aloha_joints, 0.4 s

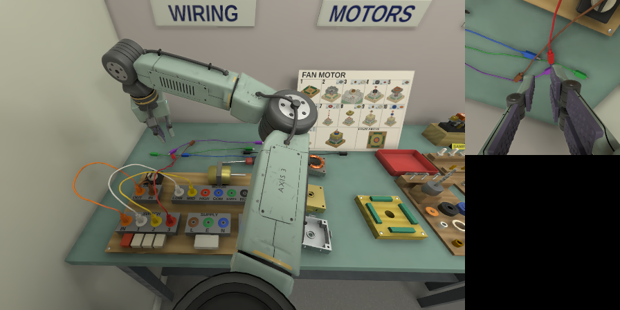R joints 22 107 -76 97 94 -100 56, 721 231 138, 25 -4 -97, -32 94 -12, 19. Torso joints 618. Base. Camera 239 2 503, 73 2 -69, 2 -100 0
[0.387, 1.861, -1.335, 1.690, 1.633, -1.739, 0.978, 0.16, 0.618, 0.000, 0.000, 0.000]

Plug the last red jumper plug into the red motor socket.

[0.470, 1.748, -1.406, 1.873, 1.415, -1.535, 0.841, 0.16, 0.619, 0.000, 0.000, 0.000]
